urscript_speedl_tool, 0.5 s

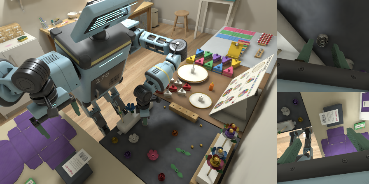R -297 455 346, 0 100 0, -65 0 -76, 110. L -18 773 586, 0 100 0, 8 0 -100, 45. Base. Camera 819, -5 68 73, 100 7 0

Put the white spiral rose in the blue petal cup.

speedl(in_tool([0.000, 0.000, 0.000, 0.00, 0.00, 0.00]), a=5) # right
rq_move(0) # right
speedl(in_tool([0.001, 0.000, 0.020, 0.01, 0.00, 0.00]), a=5) # left
rq_move(160) # left
set_base([0.000, 0.000, 0.000])
